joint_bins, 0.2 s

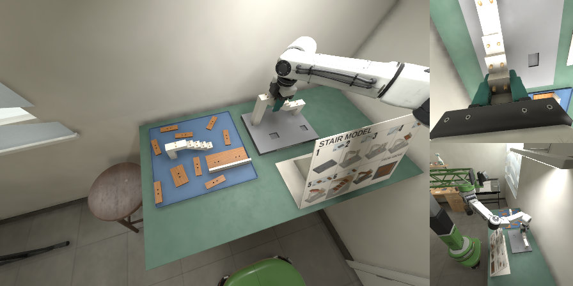R joints 58 79 -102 87 79 -77 -58, 878 -212 127, 0 0 -100, -100 1 0, 34. Torso joints 569. Base. Head -17 60. Camera 506 175 613, 48 -15 -87, -29 -96 0

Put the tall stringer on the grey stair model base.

128 128 128 128 128 128 128 130 128 128 128 128 128 128
